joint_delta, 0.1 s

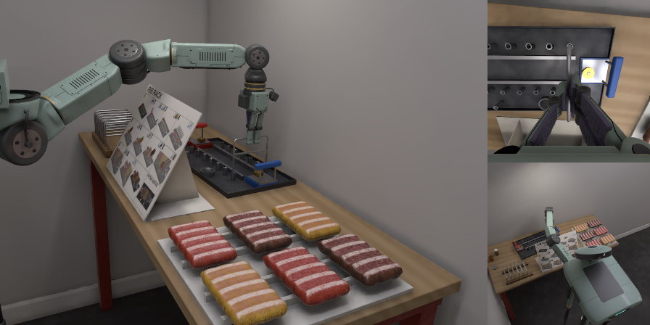R joints -28 119 111 55 55 91 -28, 870 21 123, -1 0 -100, 12 -99 0, 4. Torso joints 612. Base. Camera 272 -1135 505, 42 84 -34, 90 -43 5

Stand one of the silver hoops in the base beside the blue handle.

R495498500511501492496496 B500500500
